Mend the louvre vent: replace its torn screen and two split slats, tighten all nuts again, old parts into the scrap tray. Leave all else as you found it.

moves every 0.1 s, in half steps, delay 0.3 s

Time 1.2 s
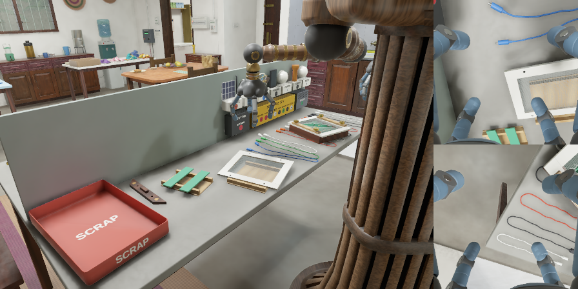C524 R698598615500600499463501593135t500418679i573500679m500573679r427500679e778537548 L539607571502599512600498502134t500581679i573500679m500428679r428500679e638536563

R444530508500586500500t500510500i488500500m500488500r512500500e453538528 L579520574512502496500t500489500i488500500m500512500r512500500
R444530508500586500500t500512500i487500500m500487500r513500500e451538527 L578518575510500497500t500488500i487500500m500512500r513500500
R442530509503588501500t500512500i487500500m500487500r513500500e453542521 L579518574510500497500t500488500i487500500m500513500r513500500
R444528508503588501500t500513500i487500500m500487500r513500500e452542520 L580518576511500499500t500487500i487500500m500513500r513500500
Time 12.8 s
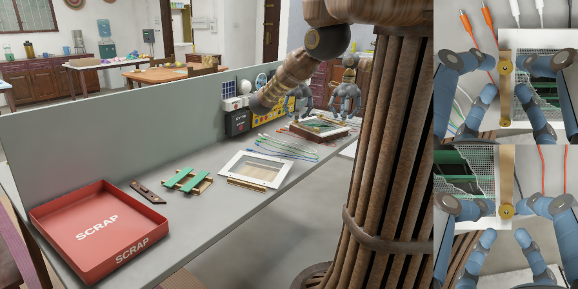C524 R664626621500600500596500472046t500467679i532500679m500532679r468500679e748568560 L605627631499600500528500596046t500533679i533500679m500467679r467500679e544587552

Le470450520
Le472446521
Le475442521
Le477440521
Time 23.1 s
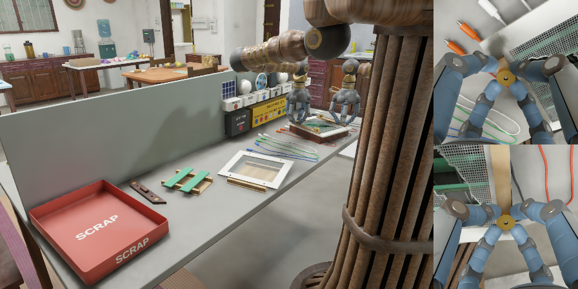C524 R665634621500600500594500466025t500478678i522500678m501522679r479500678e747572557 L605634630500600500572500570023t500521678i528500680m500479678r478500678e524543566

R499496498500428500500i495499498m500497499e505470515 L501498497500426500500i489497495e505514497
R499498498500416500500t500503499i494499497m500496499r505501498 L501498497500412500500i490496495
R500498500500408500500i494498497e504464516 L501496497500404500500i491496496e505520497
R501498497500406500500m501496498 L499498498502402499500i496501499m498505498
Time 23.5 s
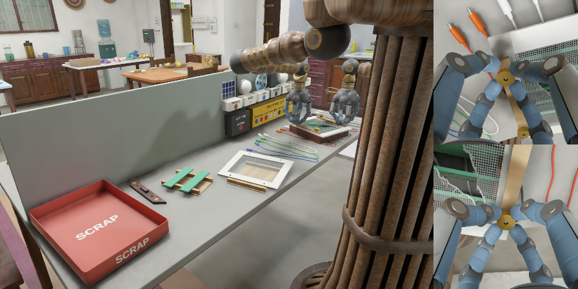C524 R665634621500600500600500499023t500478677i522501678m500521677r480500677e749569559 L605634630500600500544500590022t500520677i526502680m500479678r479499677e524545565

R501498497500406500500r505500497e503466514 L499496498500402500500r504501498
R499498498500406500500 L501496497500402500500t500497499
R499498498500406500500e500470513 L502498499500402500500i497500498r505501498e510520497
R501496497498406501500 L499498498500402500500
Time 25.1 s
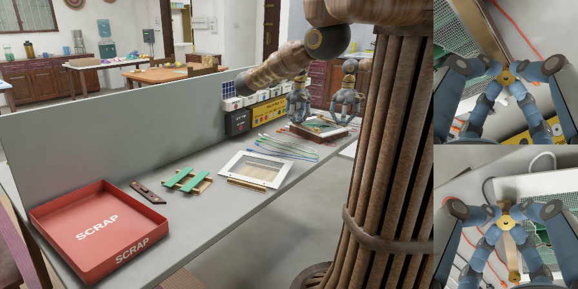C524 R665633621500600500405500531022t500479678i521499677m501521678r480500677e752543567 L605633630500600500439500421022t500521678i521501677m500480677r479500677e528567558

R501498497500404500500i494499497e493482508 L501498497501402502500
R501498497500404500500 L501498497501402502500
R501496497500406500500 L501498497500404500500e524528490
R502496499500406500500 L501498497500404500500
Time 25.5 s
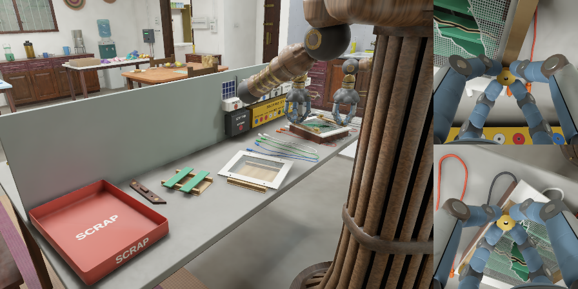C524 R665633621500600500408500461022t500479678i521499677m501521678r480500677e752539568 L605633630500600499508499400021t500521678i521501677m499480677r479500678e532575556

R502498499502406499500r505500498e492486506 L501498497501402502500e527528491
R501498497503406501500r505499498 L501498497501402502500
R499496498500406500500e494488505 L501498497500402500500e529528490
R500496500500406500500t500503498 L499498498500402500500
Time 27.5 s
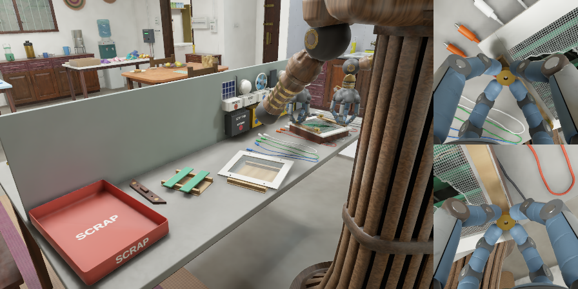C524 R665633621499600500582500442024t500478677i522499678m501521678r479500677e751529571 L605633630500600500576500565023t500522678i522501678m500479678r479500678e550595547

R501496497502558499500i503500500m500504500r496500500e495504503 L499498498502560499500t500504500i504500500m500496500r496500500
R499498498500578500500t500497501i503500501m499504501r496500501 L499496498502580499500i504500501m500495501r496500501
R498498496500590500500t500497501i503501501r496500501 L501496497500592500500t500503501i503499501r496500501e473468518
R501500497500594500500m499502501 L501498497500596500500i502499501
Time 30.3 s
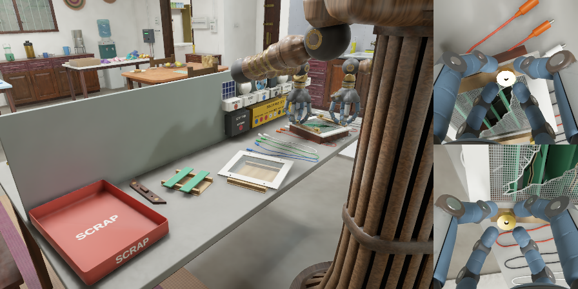C524 R665633621500600500533500595038t500471679i528500679m500528679r471500678e752553564 L605633630500600500425500567037t500528679i528500679m500471678r472500678e525554563

R501500497502594499500 L499498498499596498500
R498500496500594500500e487532493 L499498498499596498500e504476507
R499500498500594500500 L499498498502598499500
R499500498500588500500e485530492 L501500497502592499500
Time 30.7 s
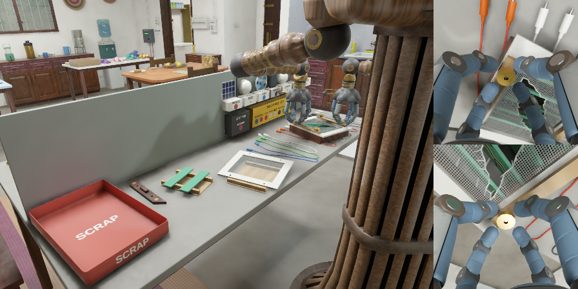C524 R665633621500600500586500550038t500471679i528500679m500528679r471500678e751560562 L605633630499600500489500599037t500528679i528500679m500471678r472500678e524549564

R501500497500574500500 L499500498500576500500
R501500497502556499500t500504500i497500500m500496500r503500500 L499500498500558500500t500496500i497500500m500503500r503500500
R499500498502530499500t500505500i496500500m500495500r504500500 L501500497500532500500t500495500i496500500m500504500r504500500
R499498498500510500500t500505500i496500500m500495500r504500500 L501498497500510500500t500495500i495500500
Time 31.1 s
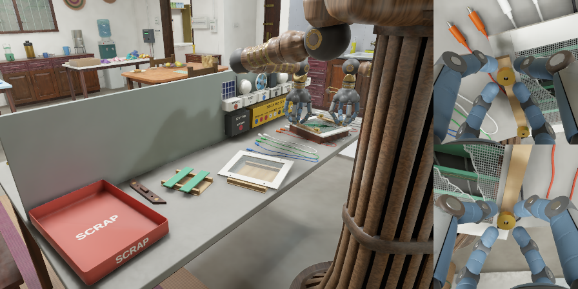C524 R665633621499600499599500485038t500471679i528500679m500528679r471500678e749567559 L605633630500600500556500583037t500528679i528500679m500471678r472500678e524544565

R499498498500502500500t500505500i495500500m500495500r504500500 L501498497500502500500t500495500i501500500m500504501r504500501
R499500498500496500500t500504500i495500500m500496500r504500500 L501498497500496500500m500504500r504500500
R501498497500482500500t500499500r504500500e500486509 L501500497500480500500t500499500m500505500r505500500
R501498497500464500500t500503498i497500498m500496498r503500498 L501500497500462500500t500497498i493500498m500503498r503500498
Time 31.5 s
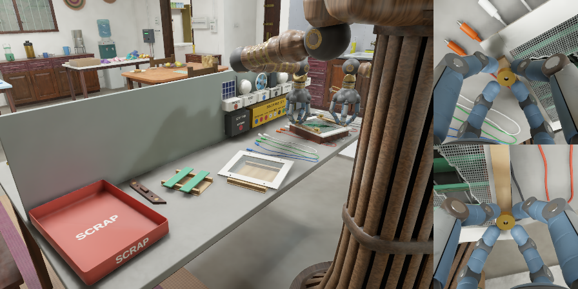C524 R665633621499600500594500465028t500477679i525500679m500524679r475500679e748571558 L605633630500600500572500569028t500523679i527500680m500475679r475500679e524543566

R501500497500442500500t500506496i493500495m501493495r506500496 L499498498500442500500t500494497i488500496m500506496r506500496e504510500
R499500498500426500500i494500496m501493496 L499498498500426500500
R499496498500416500500t500505498r504500498e505466515 L501498497500412500500i490498496e505518497
R501496497500410500500 L499496498500404500500i496500498
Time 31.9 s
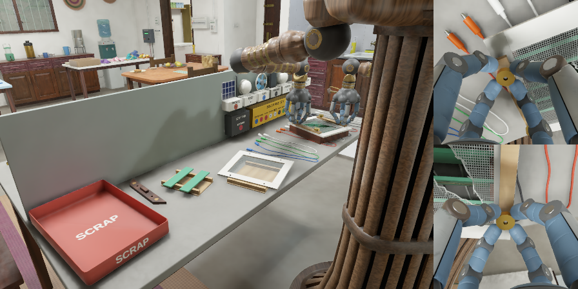C524 R665633621500600500599500484024t500478679i522500679m500521679r478499678e749569559 L605633630500600500557500582023t500521679i527501679m500478679r479500679e524544566

R501496497500406500500i494499497m500494497e504462516 L498498496500402500500i497500498
R501496497500406500500 L501498497500402500500
R501496497500406500500e502468513 L501498497500402500500e508520498
R501496497500406500500 L501498497500404500500
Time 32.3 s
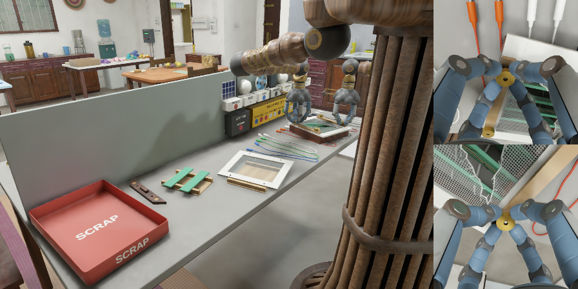C524 R665634621500600500588500547023t500479678i522500678m500521678r479500677e750562561 L605634630500600500493500600022t500520679i521500677m500479678r479499678e524548565

R499498498500406500500e499470512 L499498498501404502500
R499496498500406500500 L499496498500402500500
R501496497500406500500e499472512 L501496497500402500500e512526496
R501496497498406501500 L501498497500402500500m498506497
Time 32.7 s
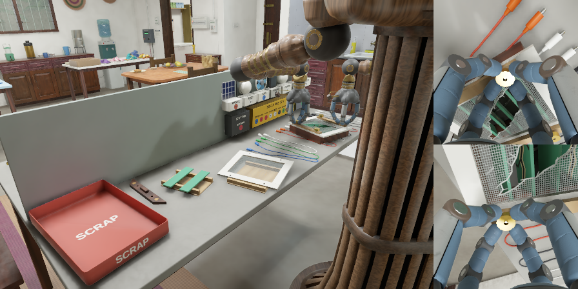C524 R665634621501600500536500593023t500479678i522500678m500521678r479500677e752555564 L605634630500600500428500569022t500520678i521500677m501478678r479499677e524552563

R499498498498406501500e495474512 L501496497500402500500
R499496498500406500500 L501498497500402500500
R499496498500406500500 L500498500500402500500e516526496
R501496497500404500500 L502498499500402500500
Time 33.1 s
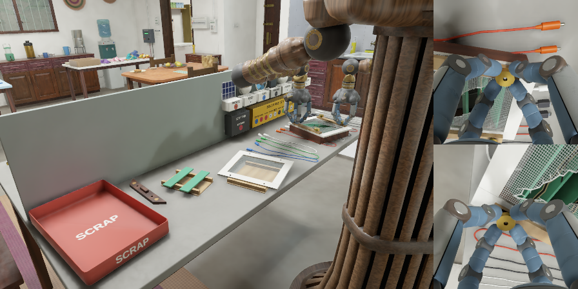C524 R665634621500600500466500594022t500479678i521500678m500521678r479500677e752549565 L605633630500600500400500502022t500520679i521500677m500478678r479499677e526558561

R501498497500404500500e494476510 L499498498501404502500
R501498497500406500500 L501496497500404500500
R501496497500406500500 L501496497500402500500e517528494
R499496498500406500500 L499498498500402500500
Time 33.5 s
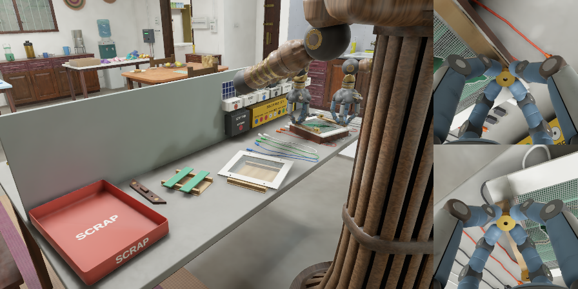C524 R665633621500600500412500548022t500479678i521500678m500521678r479500677e752544567 L605633630500600500425500434022t500520679i521500677m500479678r479500677e528565559

R499496498500406500500e493480508 L499498498500402500500
R501496497500406500500 L499496498501402502500
R501498497500406500500 L499498498501402502500e523528493
R501496497500406500500 L499498498500402500500
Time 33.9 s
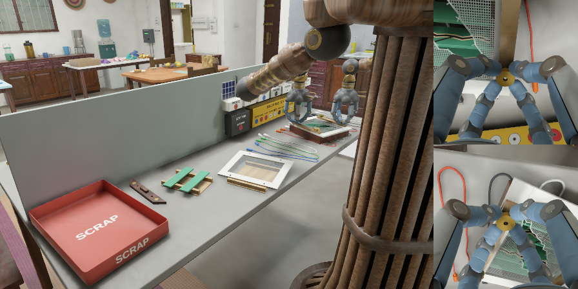C524 R665633621500600500402500479022t500479678i521500678m500521678r479500677e752539568 L605633630500600499489500401022t500520679i521500677m500479678r479500677e530572557

R501496497500406500500e496486504 L498496496500404500500
R501498497500406500500t500505497i495500498m500493497r504499498 L498498496501404502500t500495497i497500499r504499498
R499496498500406500500e492486506 L499498498501402502500e527528491
R501496497500406500500 L499498498501402502500
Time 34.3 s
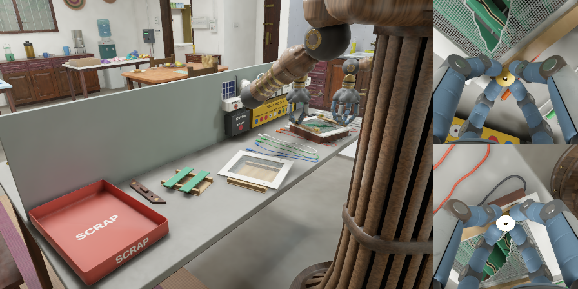C524 R665633621500600500440500420022t500479678i521500677m500521678r479500677e752535569 L605633630501600499559499420022t500520679i521500677m500479678r479500677e535579554

R499496498500406500500e492488506 L499498498501402502500e529526490
R499496498500406500500 L498498496500402500500
R499496498500408500500e492488506 L498498496500406500500
R501496497500416500500 L499496498501414502500e528520493
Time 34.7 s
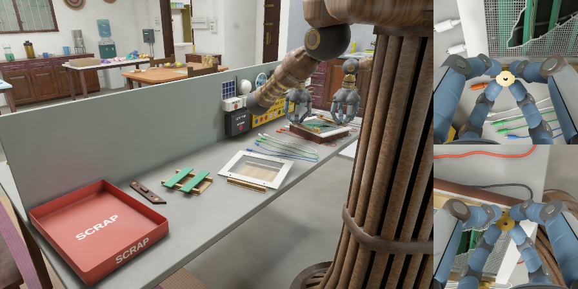C524 R665633621500600500507500400022t500479678i521500678m499521678r478499678e751532570 L605633630500600499598500481022t500520678i521501677m500479677r480499677e540587551

R501498497500430500500 L501498497501428502500
R499498498500448500500 L501498497501446502500
R499496498501466502500 L498498496501464502500
R499498498501484502500 L499498498
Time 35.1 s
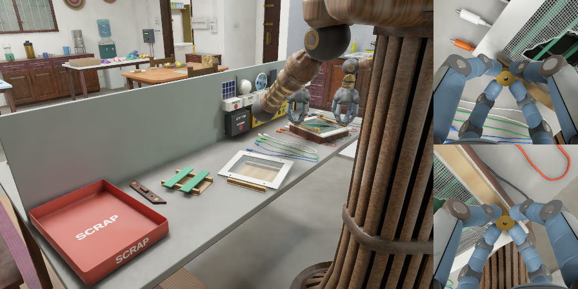C524 R665633621500600499567500426022t500479678i521500678m499520678r478499678e750529571 L605633630500600499588500547022t500520678i521501677m500479677r479499677e547593548

Rt500505498i498500499m501495498r503500499
Rt500504498i499500499m501497498r502500499
Rm501496498
Rt500502499i499500500m500498499r501500500 Lt500497498i498500499m500503499r502500499
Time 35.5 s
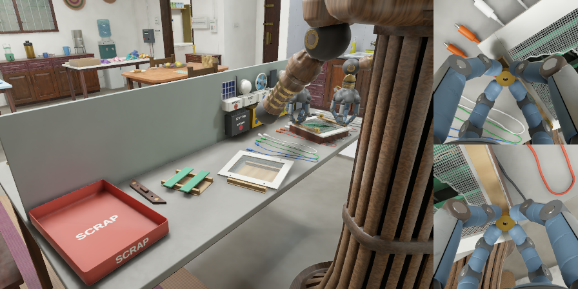C524 R665633621499600500581500442022t500479678i521500678m499520678r479499678e751529571 L605633630500600500576500565022t500520678i521501677m500479677r479499677e550595547

R501498497t500501500i499500500m500499500r501500500 Lt500499500i499500500m500501500r501500500
R501498497500502500500t500499500i501500500m500501500r499500500 L498498496500502500500t500501500i501500500m500499500r499500500
R501498497500504500500t500498500m500501500r498500500 Lt500502500i502500500m500498500r498500500
R499498498500514500500i502500500m500502500r497500500 L499498498500514500500t500502500i503500500m500498500r498500500e492490506
R499496498500534500500t500498500i503500500m500503500r497500500 L501498497500536500500t500502500i503500500m500497500r497500500
R498496496499558498500t500496500i504500500m500505500r497500500e493504504 L499496498500560500500t500505500i504500500m500496500r496500500
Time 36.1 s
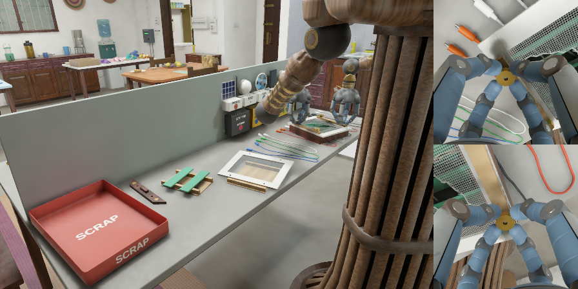C524 R665633621499600500580500441025t500477679i522500678m500522678r477499678e751529571 L605633630500600500577500564024t500522679i522501677m500478678r478499678e550595547

R498498496499578498500t500496500i504500500m500505500r497500500 L499496498500580500500t500505500i503500501r496500501e472472516
R499498498502588499500i503500501r497501501 L499498498499592498500i503500501m500497501
R499498498502592499500i502500501 L499498498499596498500r498501501e470468515
R498498496500594500500t500499500i502500501m500501501 L499498498499598498500t500501500m500498501
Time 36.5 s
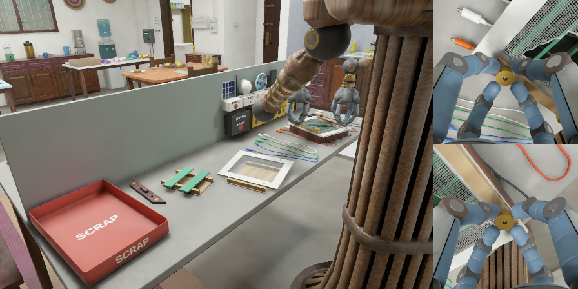C524 R665633621500600499557500418032t500474679i525500678m500525678r474499678e751529571 L605633630499600500594501535032t500526679i526501677m500474678r475499678e547593548

R499498498500594500500e497516499 L497496499500598500500r498500500e474466515
R501500497500594500500m500501500 L499498498499596498500r499500500
R501500497500594500500e497514499 L499498498499596498500e477464516
R499498498500594500500 L501498497499596498500
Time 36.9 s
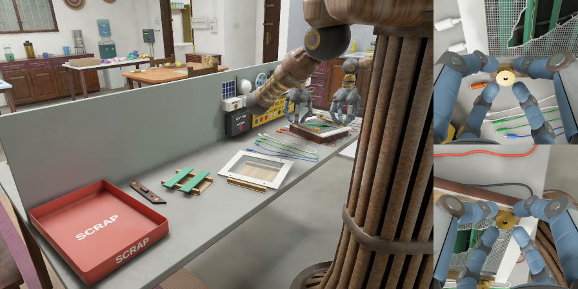C524 R665633621500600500491500400037t500472679i528500679m500528679r472500679e751532570 L605633630500600500593500463037t500528679i528501678m500472679r472500679e540586551

R499496498500594500500 L499496498500596500500e481462516
R501498497500594500500 L499498498500598500500
R501500497500592500500e496518500 L499498498499598498500e483464515
R499500498500592500500 L501498497499596498500
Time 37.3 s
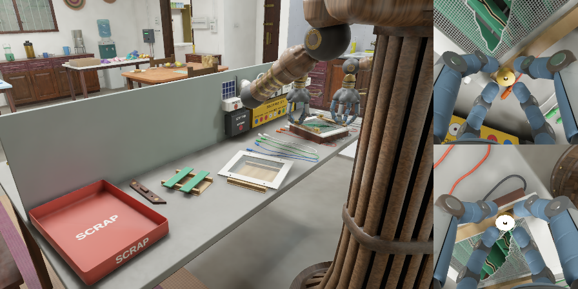C524 R665633621500600500428500431038t500471679i529500679m500529679r472500679e752535569 L605633630500600500545500411037t500529679i528501678m500472679r472500678e535579554

R497498499500594500500 L499496498500596500500
R499498498500594500500e495520498 L499498498500596500500e489464514
R501498497499594498500 L499498498500596500500
R498498496500594500500e495520498 L499496498500598500500
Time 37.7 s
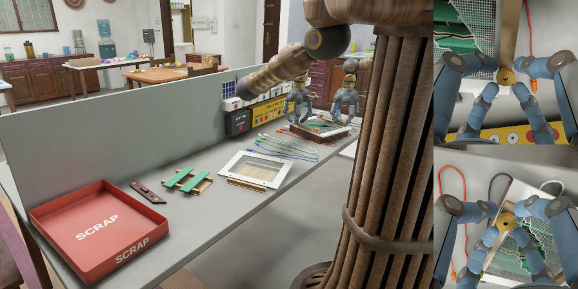C524 R665633621500600500400500495038t500471679i529500679m500529679r472500679e753539568 L605633630500600500473500404038t500529679i528501678m500472679r472500678e530572557

R498500496500594500500 L501498497499598498500
R502498499500592500500 L499498498500596500500e496468513
R501498497500592500500 L499498498500596500500
R501498497500594500500e494524496 L501496497500596500500
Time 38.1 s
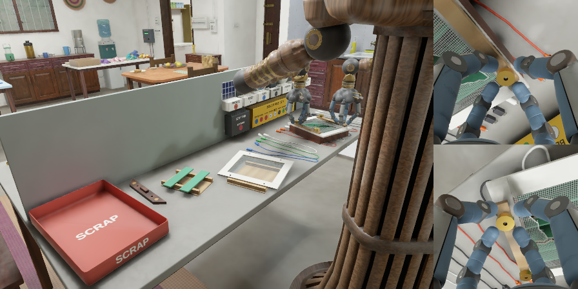C524 R665633621500600500421500562038t500471679i529500679m500529679r472500679e752543567 L605633630499600500415500447038t500529679i528501678m500472679r472500678e528565559

R499500498500594500500 L499498498500596500500
R499498498500594500500e493526495 L499498498500598500500e499470512
R499498498500594500500 L499498498500598500500
R501498497502594499500e493526495 L501498497500596500500
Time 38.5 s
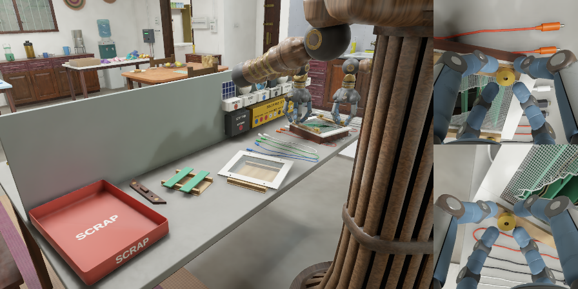C524 R665633621500600500480500598038t500471679i529500679m500529679r472500679e753548566 L605633630500600500402500518038t500529679i528501678m500472679r472500678e526558561

R501500497502592499500 L501498497500596500500
R501498497500592500500e490530494 L501498497499598498500e503476510
R499498498500594500500 L499498498499598498500
R499500498500594500500e489532492 L499498498500596500500
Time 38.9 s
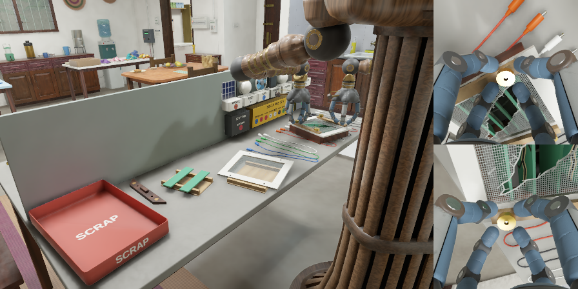C524 R665633621500600500549500587038t500471679i529500679m500529679r472500679e752554564 L605633630499600500439499579038t500529679i528501678m500472679r472500678e525552563

R499500498500594500500 L499498498502596499500
R501498497500594500500e487532491 L499498498502596499500e504480507
R500500496502588499500 L501500497500592500500
R499500498502574499500e487526493 L501498497500578500500
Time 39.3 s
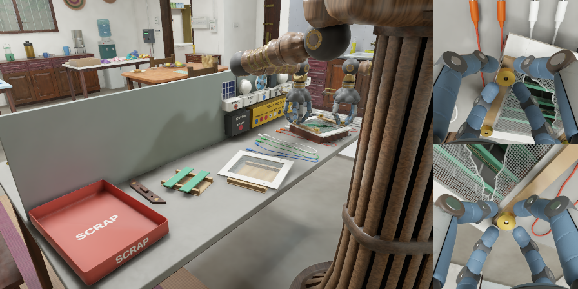C524 R665633621500600499594500534038t500471679i529500679m500529679r472500679e751561562 L605633630500600500508500600038t500529679i528501678m500472679r472500678e524547565

R499502498500554500500t500503500i496500500m500497500r504500500 L499500498500558500500t500496500i497499500m500504500r503500500
R500498500500530500500t500504500i495500500m500496500r505500500 L499500498500530500500t500495500m500505500r504500500
Rt500504500i495500500m500496500r505500500 L501498497500510500500t500495500i496500500m500505500r504500500
R501498497502502499500t500504500i495500500m500495500r505500500 L501498497t500495500i496500500m500505500r504500500
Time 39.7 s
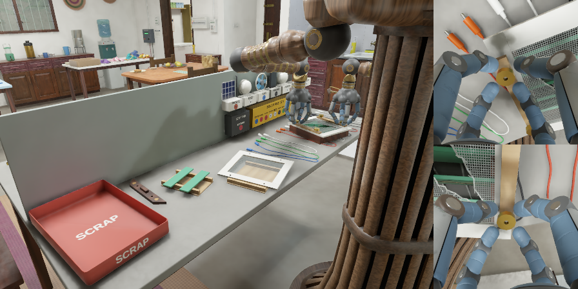C524 R665633621500600500596500474038t500471679i529500679m500529679r472500679e749568559 L605633630500600500566500575037t500529679i528501678m500472679r472500678e524543566

R501498497502496499500t500504500i495500500m500495500r504500500 L499498498500496500500t500496500i496500500m500504500r504500500
R501498497500482500500t500500499i499500499m500499500r501500499 L499498498500482500500t500499500i499500500m500501499r502500500
R499500498500464500500t500502498i495500497m500497498r504500497e499482512 L499498498500462500500t500497498i497500498m500505497r504500498e505506502
R498500496500444500500r505500497 L499498498500442500500t500495496i494500496m500508495r507500496
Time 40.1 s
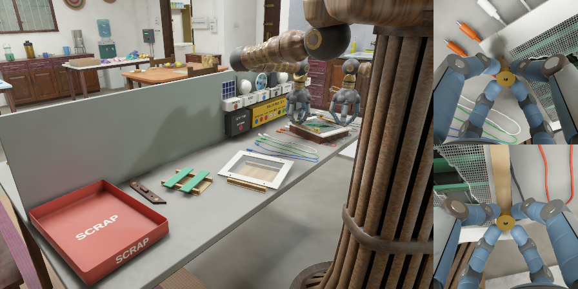C524 R665633621500600500594500465027t500477679i523500679m500524679r478500679e749570558 L605633630500600500572500569025t500522679i523500678m500477679r476500679e524543566

R499498498500428500500t500504499i493500497m500496498r506500498 L501498497500424500500t500495497i494500497m500508496
R501496497500416500500m500496498r506500498e503466514 L501498497500412500500t500495498e505518497
R501496497500408500500t500503499i493499497m501495498r506500497 L499496498500406500500m500507497
R501498497500406500500i492499496m501494497r507500496e502462517 L499496498501404502500
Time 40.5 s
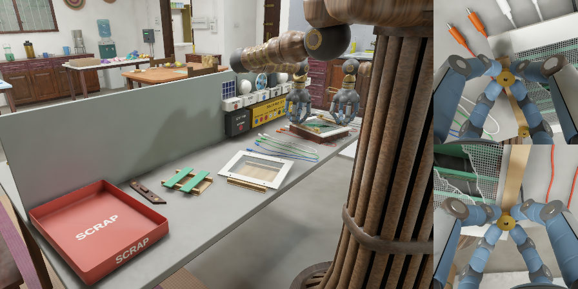C524 R665634621500600500600500498024t500478677i522501678m500521678r480500678e750566559 L605634630500600500545500589022t500521678i521500677m500479678r479500678e524544566

R499498498500406500500t500503498m500495497 L501498497501402502500
R499498498500404500500r506501497 L501496497500402500500e508520498
R498496496498404501500m500496498 L499498498500402500500
R498496496498406501500e497472513 L499498498500402500500
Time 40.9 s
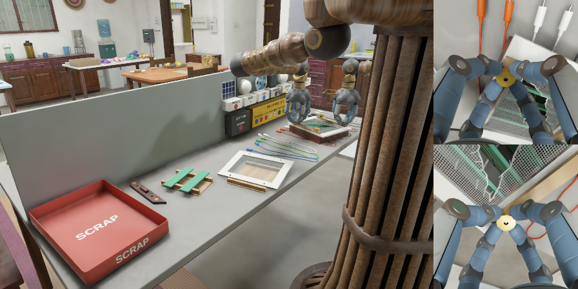C524 R665633621500600500579500562022t500479678i521501678m500520677r481499678e751559562 L605633630500600500476500597022t500521678i521500677m500479678r479500678e524548564

R501496497500406500500 L501496497500402500500
R501496497500406500500i492498497e497472513 L501498497500402500500e512524496
R501496497500406500500 L501498497501402502500
R501498497500406500500r507501497e496472511 L501496497501404502500
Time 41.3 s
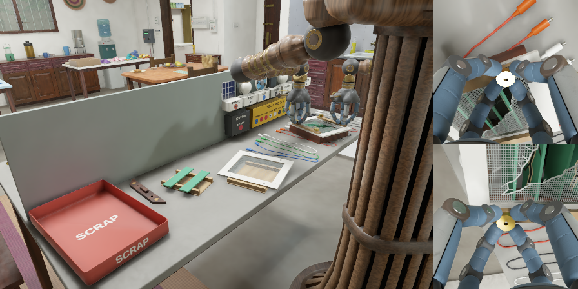C524 R665633621500600500518500598022t500479677i521501678m499521677r480500678e752553564 L605633630500600500416500555022t500521678i521500677m500479678r479500678e525553563

R501498497500406500500m501495498 L501496497500404500500
R501498497500406500500 L501498497500402500500e513528494
R501496497500406500500 L501498497500402500500
R501498497500406500500i492498496e492476511 L501496497500402500500
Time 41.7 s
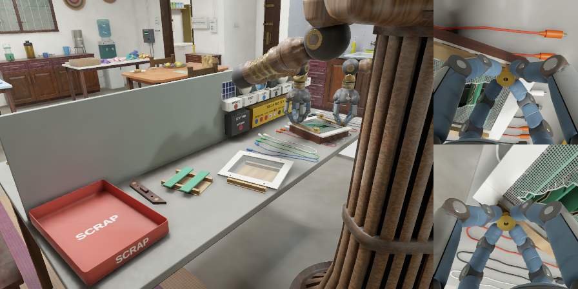C524 R665633621500600500449500586022t500479677i521501679m499521677r480500678e753546566 L605633630500600500401500484022t500521678i521500677m500479678r479500678e526559561

R501498497500406500500 L499496498500402500500
R499496498500404500500 L499498498501402502500e517528494
R499498498500404500500r507501496 L499498498501402502500
R501498497500406500500e491482509 L499496498500404500500
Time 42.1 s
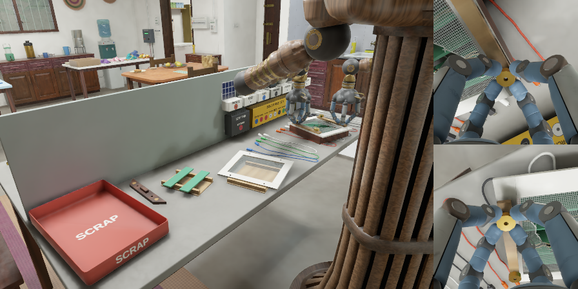C524 R665633621500600500405500532022t500479677i521501679m500521677r480500678e753541568 L605633630500600499438500421022t500521678i521500677m500479678r479500678e528566559

R501496497500406500500 L499498498500404500500
R501496497500406500500i493499496m500496498 L501498497500402500500t500495497r504501498e522528491
R501498497502406499500 L501496497501402502500
R501498497502406499500e494486505 L499498498501402502500
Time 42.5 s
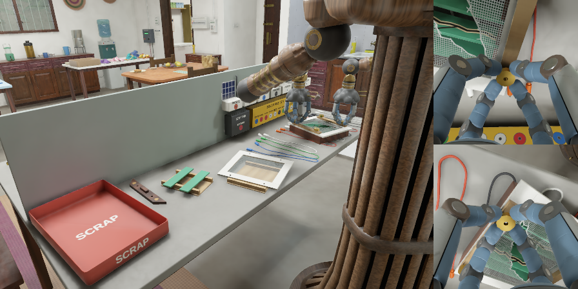C524 R665633621500600500408500461022t500479677i521501679m500521677r480500678e752537569 L605633630500600499507499400022t500521679i521500678m500479678r479500677e531573556

R501496497500406500500 L499498498500402500500
R502496499500406500500e492488506 L499496498500402500500e527530491
R502496499500406500500r508501496 L501496497501404502500
R499496498500406500500e494488505 L501496497501404502500e527526491
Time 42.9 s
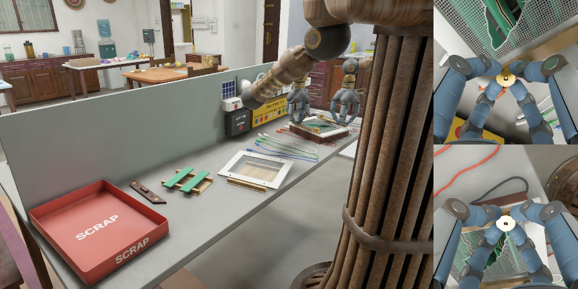C524 R665633621500600500456500410022t500479677i521501678m499521677r480500678e752534570 L605633630500600499573499431022t500521678i521500678m500480678r479500677e536580554

R499496498500404500500 L498496496501402502500
R499494498500408500500e492488506 L499494498501406502500
R501494497500416500500 L501494497501414502500e528520493
R501494497501430502500 L501494497503428501500
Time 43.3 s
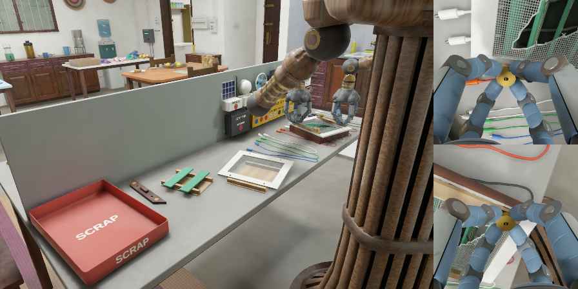C524 R665633621500600500525500403022t500479677i521501678m499521677r480500678e751531570 L605633630500600499600500498022t500521678i521500677m500480678r479501678e541588551

R499492498501448502500 L501492497502446499500t500494497i495500498m500505498r505500498
R499492498500466500500 L500494496500464500500
R499494498500484500500t500503499
L499496498
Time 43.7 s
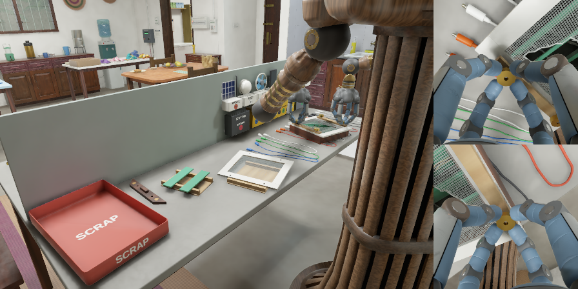C524 R665633621500600500575500433022t500479677i521501678m499521677r480500678e750528571 L605633630500600500583500555022t500521678i521500677m500480678r479501678e547593548

L499496498500500500500
hold
hold
Rt500501499i496500498m500498499r505500498 Lt500497499i497501499m500504499r503500499
R501498497500502500500t500501500i499500500m500499500r501500500 L499498498500502500500t500499500i499500500m500501500r501500500
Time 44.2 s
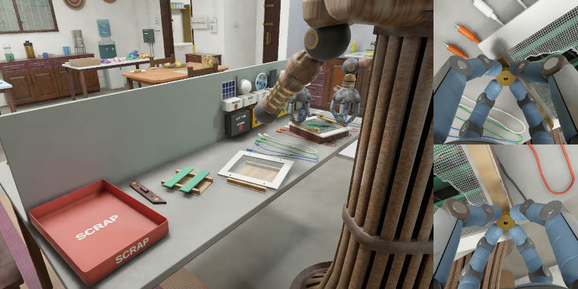C524 R665633621500600500582500442022t500479678i521501678m499521677r480500678e751528571 L605633630500600500577500564022t500521678i521500678m500479679r479500678e549595547

Rt500499500i501500500m500501500r499500500 L499500498500504500500t500501500i501500500m500499500r499500500
R499500498502506499500t500498500i502500500m500502500r498500500 L499502498500508500500t500502500i502500500m500498500r498500500
R499500498502526499500t500498500m500503500 L499500498502526499500t500502499i503500499m500498499r498500499e488486508
R498498496500548500500t500497500i503500500m500503500r497500500 L499498498502548499500t500503500i503500500m500497500r497500500
R500498496500570500500t500497500i504500500m500503500r497500500e495506503 L499496498500572500500t500505500i504500500m500494500r496500500
